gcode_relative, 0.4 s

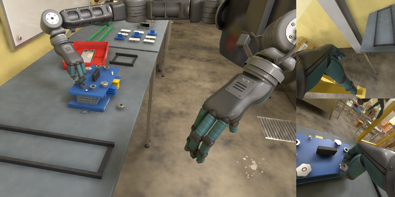R 598 -359 92, 0 1 -100, -26 97 1, 26, tips 15 27 125, 24 68 126, 6 67 125, -10 40 66. L 497 235 229, 0 0 -100, -100 0 0, 96, tips 15 12 123, 21 -106 124, 4 -106 125, -12 -107 122. Base. Camera 792 433 533, -46 -69 -56, -85 53 5

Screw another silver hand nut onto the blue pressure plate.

T1 G91 G1 X-0.4 Y0.3 Z0.0 A0.2 B0.4 C2.9 S7.8
T1 M100 (thumb) 1.3 15.5 -4.8
T1 M100 (index) -0.9 -9.7 -2.3
T1 M100 (middle) -0.6 -7.4 -2.6
T1 M100 (ring) -0.1 -0.1 -2.2
